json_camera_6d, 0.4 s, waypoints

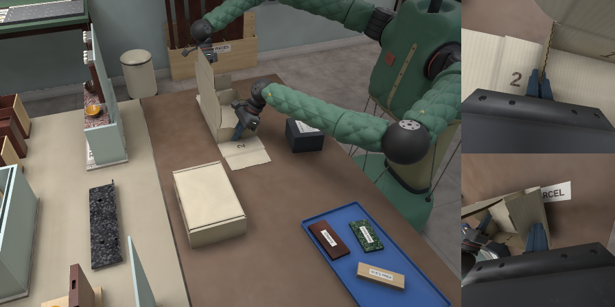R -86 -307 1519, 17 96 21, -25 -16 95, 0. L 14 -61 1337, -48 76 44, -31 -62 72, 2. Base. Camera 845, -2 -76 -65
{"right": {"position": [-0.086, -0.307, 1.519], "rotation": [-0.953, 0.214, -0.213, -0.250, -0.165, 0.954], "gripper": 0.000}, "left": {"position": [0.014, -0.061, 1.337], "rotation": [-0.819, -0.212, -0.533, -0.309, -0.619, 0.722], "gripper": 0.002}, "base": [0.000, 0.000, 0.000]}

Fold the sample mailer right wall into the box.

{"right": {"position": [-0.084, -0.307, 1.515], "rotation": [-0.954, 0.214, -0.212, -0.250, -0.170, 0.953], "gripper": 0.000}, "left": {"position": [0.014, -0.061, 1.337], "rotation": [-0.822, -0.213, -0.529, -0.309, -0.614, 0.726], "gripper": 0.000}, "base": [0.000, 0.000, 0.000]}
